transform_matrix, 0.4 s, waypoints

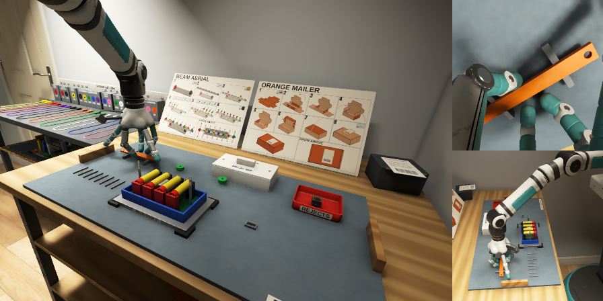R 756 181 40, 0 0 -100, 98 -20 0, 30, tips 0 -23 146, 113 -37 129, 14 18 147, -13 19 147, -111 -36 131. Base. Camera 166 -254 338, 90 21 -38, 25 -97 5
matrix: 0.201 0.980 -0.001 0.756 0.980 -0.201 -0.001 0.181 -0.002 -0.001 -1.000 0.040; gripper: 0.030; thumb: 0.000 -0.023 0.146; index: 0.113 -0.037 0.129; middle: 0.014 0.018 0.147; ring: -0.013 0.019 0.147; little: -0.111 -0.036 0.131
base: 0.000 0.000 0.000

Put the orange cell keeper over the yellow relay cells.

matrix: 0.201 0.980 0.000 0.756 0.980 -0.201 -0.001 0.181 -0.001 0.000 -1.000 0.032; index: 0.113 -0.037 0.130; little: -0.113 -0.037 0.129
